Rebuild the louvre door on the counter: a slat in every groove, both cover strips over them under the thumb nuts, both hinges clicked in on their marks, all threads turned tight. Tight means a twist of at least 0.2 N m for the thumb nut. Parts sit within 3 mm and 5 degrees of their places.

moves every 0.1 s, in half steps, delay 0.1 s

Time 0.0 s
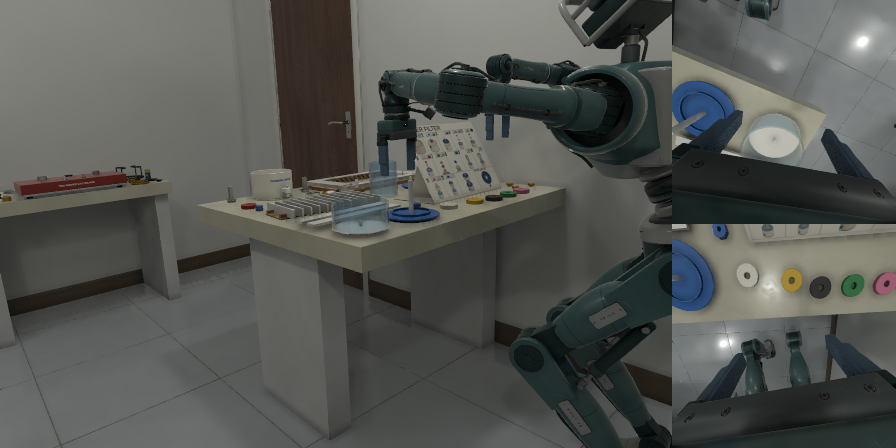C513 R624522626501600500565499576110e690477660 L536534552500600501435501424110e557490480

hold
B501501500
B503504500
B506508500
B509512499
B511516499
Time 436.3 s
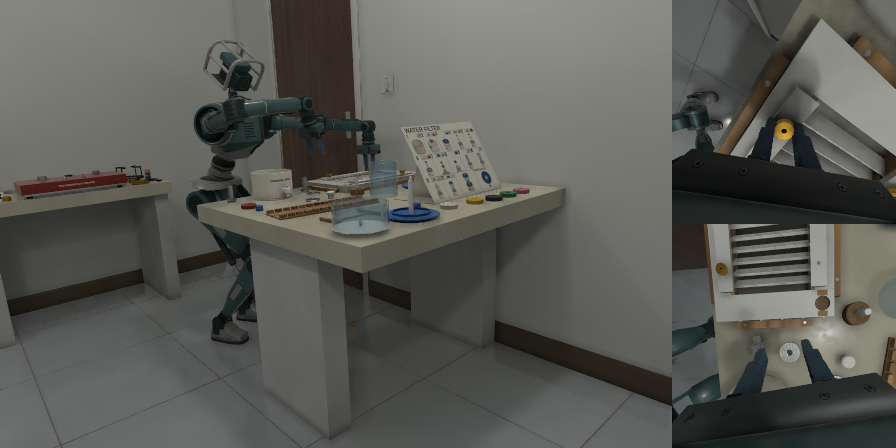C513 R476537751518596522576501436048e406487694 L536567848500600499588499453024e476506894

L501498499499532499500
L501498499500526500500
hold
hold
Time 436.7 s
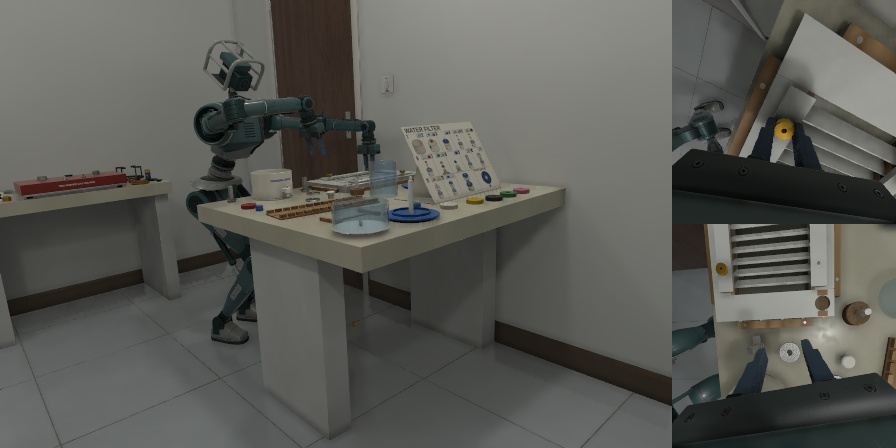C513 R476537751518596522576501436048e406487694 L536567848500600499581499441024e476506894

L503498500500504497512
hold
L500500500500502500500
hold
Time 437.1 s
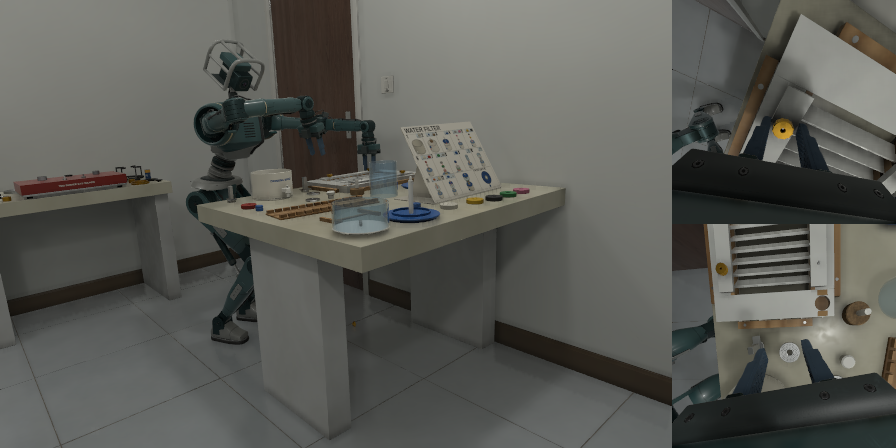C513 R476537751518596522576501436048e406487694 L537566847501600499580499440036e476506894

hold
L500500500
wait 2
R490494490500498500496e487510493 L500484500e503500503
R476488476500496500500e472510486 L499466501e499494507
R455478457500494500500e445502472 L483444514
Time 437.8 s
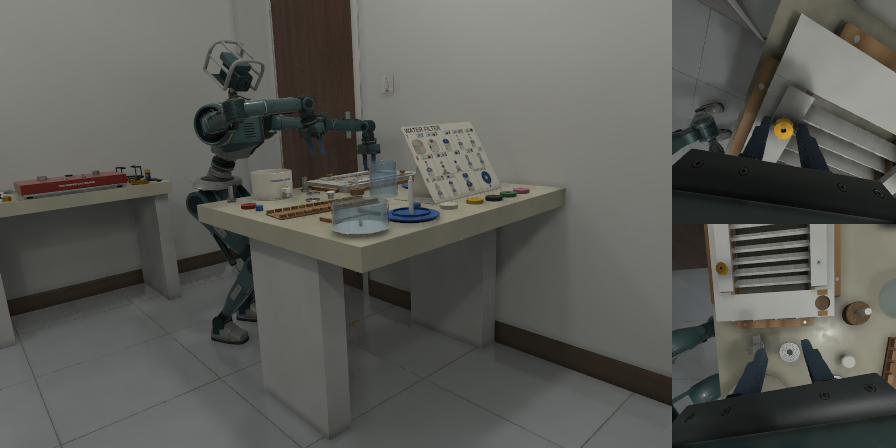C513 R476536750518596522577501436044e406488694 L537566847500600499580499440036e476506894

R441470443500490500500 L466428528
R437472438500490500500 L442432543
R445476444500492500500 L426446550
R458482460500494500500 L412468553
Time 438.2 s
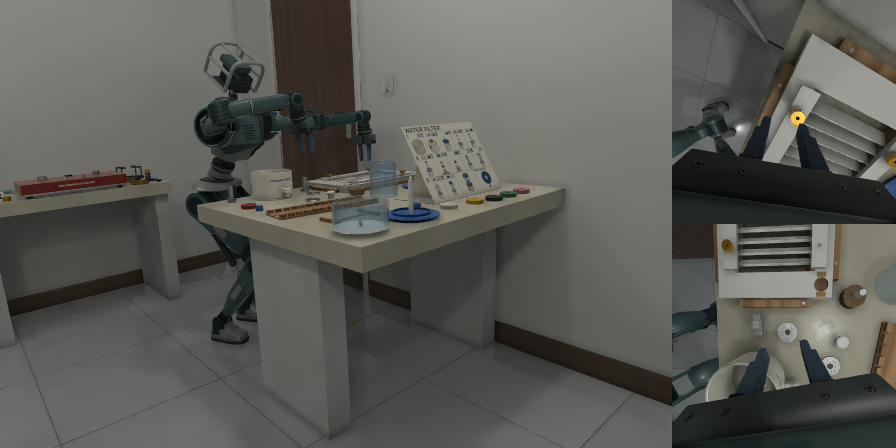C513 R465531739517596524580501440044e393488688 L530552853501600499580498440036e473502903

R472488474500494500500 L400488550
R486494486 L395508544
R496498493 L395520541
R499500499 L398532538
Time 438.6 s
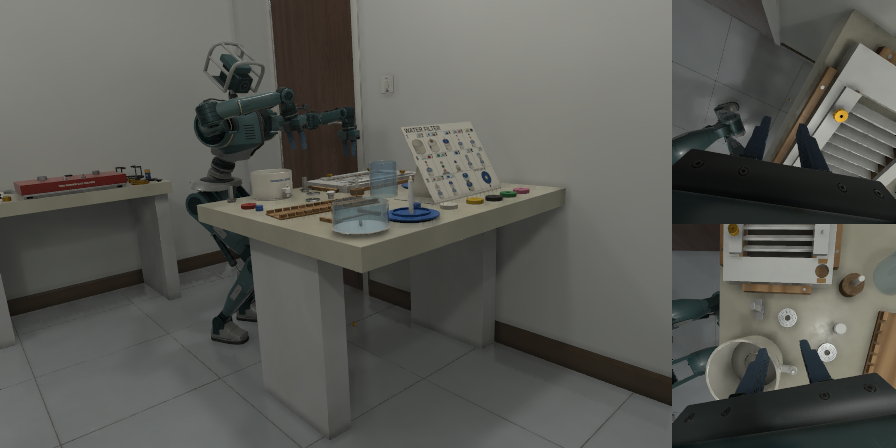C513 R459528733516596525583501444044e385489685 L510549863501600499580498440036e461502921

L402546537
R500500500 L412564533
L423578527
L440592522
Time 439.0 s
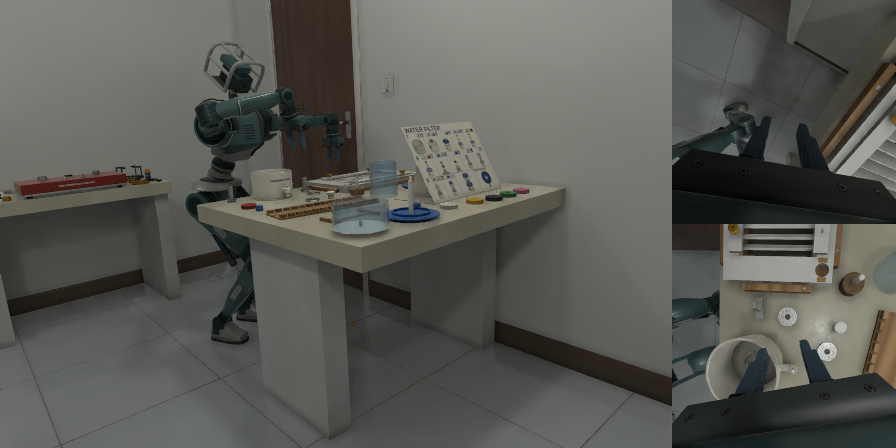C513 R458528733516596525583501444044e384489685 L490558871501600499580499440036e446503933

L455602516
L467608512
L473610510500498500500
L476610510500494497500e510516493
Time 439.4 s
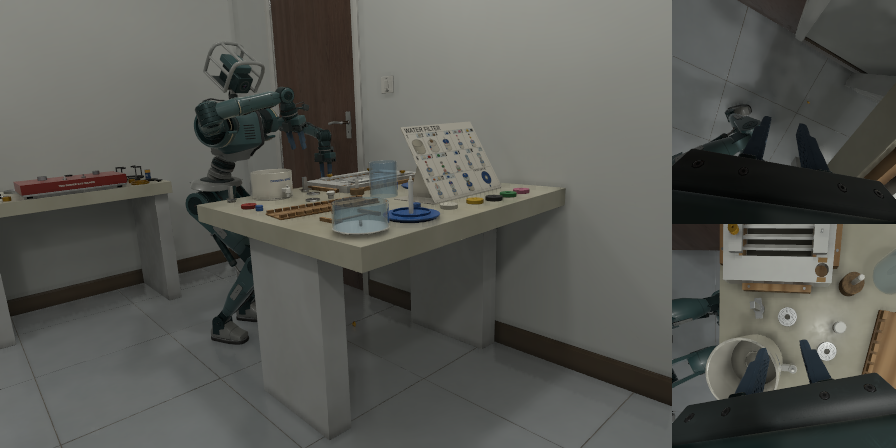C513 R458528733516596524583501444044e384489685 L479581875500600499580499440036e441506936

L476610510500488497500e513520490
L479608510499482496500e516524487
L474610511497476497500
L476608512499472496500
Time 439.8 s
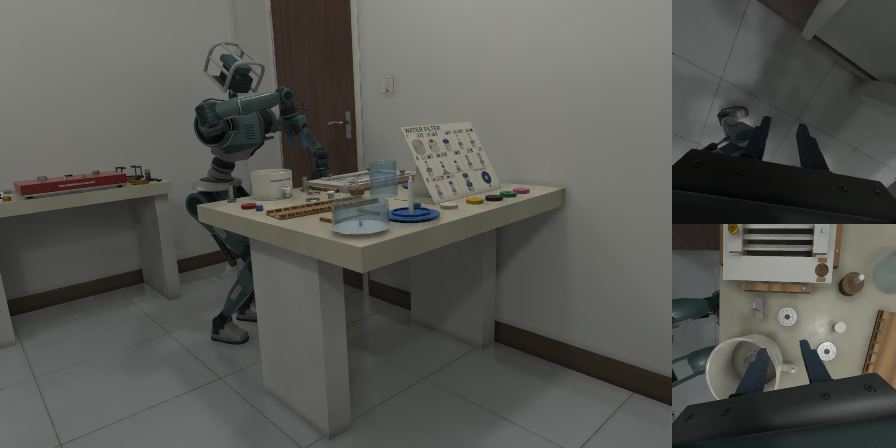C513 R458528733516596524583501444044e384489685 L475602876502600499585498447036e443510935

L476608512499468496500
L479604512497464494500
L479598512499460493500
L479592512499460493500
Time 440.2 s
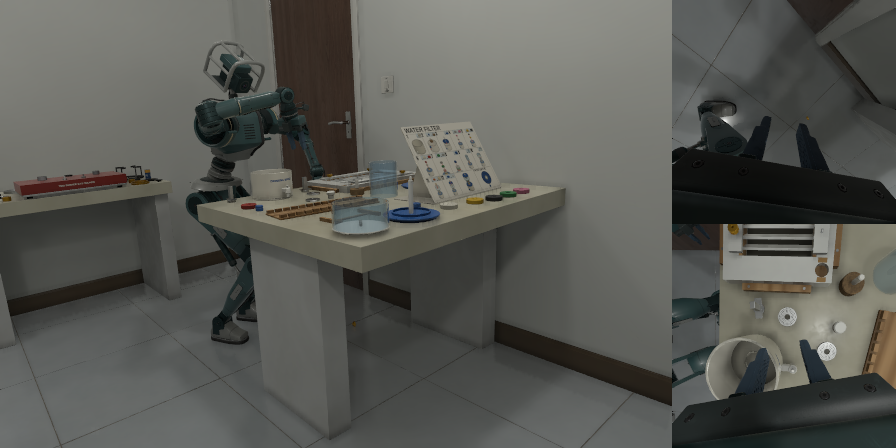C513 R458528733516596524583501444044e384489685 L470625879505600499594495467036e446518931

L481586513499462493500
L484578513497462494500
L487568510497464494500
L489552508499474496500e499532484
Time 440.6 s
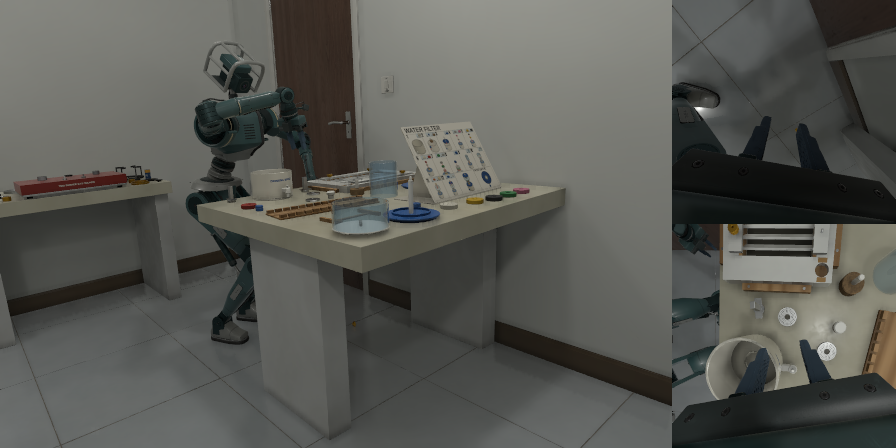C513 R458528733516596524583501444044e384489685 L465645882510599500599490498036e446532925

L493532504500484497500
L499514501500492497500
L499504501
hold
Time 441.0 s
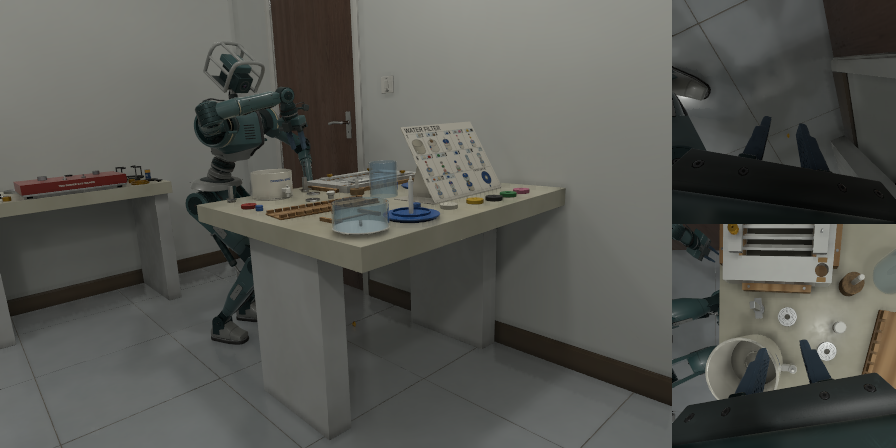C513 R458528733516596524583501444044e384489685 L464651882512599500599488509036e446535924

hold
L500500500
L504502496
L511502486499504499500
L520504475496506496500e499512493
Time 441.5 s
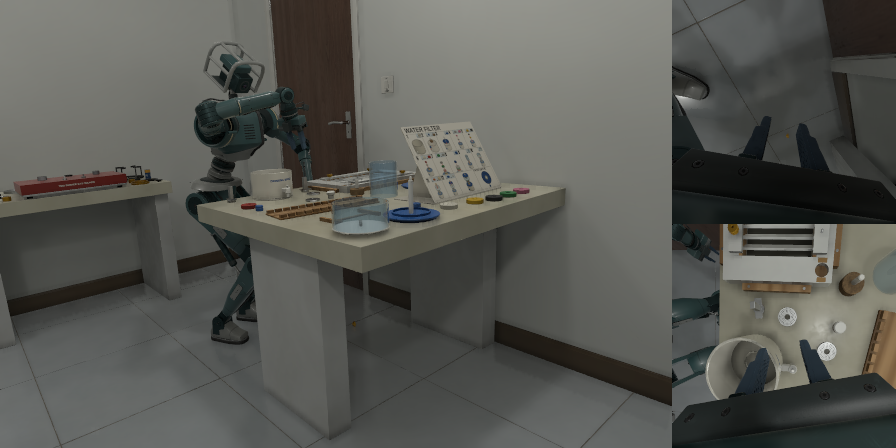C513 R458528733516596524583501444044e384489685 L465651882512599500599488509036e446535924

L527504465494508494500e494520491
L533506459494510494500e493526487
L540506452494512491500e493528484
L543508447493512490500e490534482
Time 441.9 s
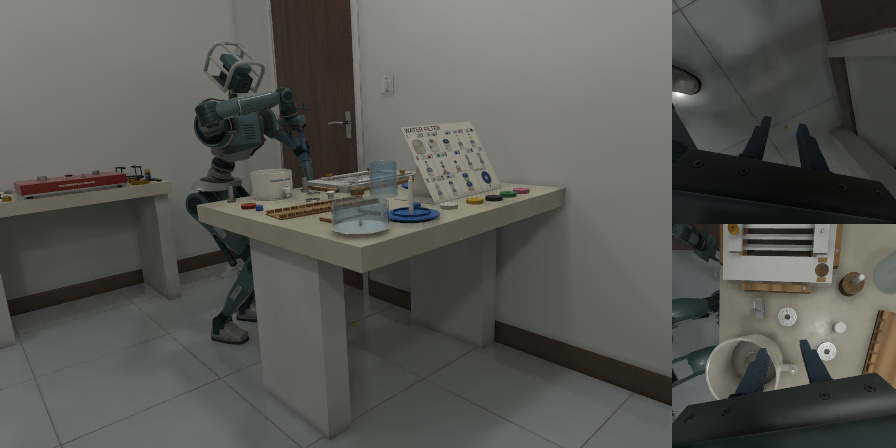C513 R458528733516596524583501444044e384489685 L471652874516599496599484503036e445538922

L546508444492512489500e486538480
L549506444492512489500e482540479
L549506447493512487500e478544477
L546508455494508489500e473546476
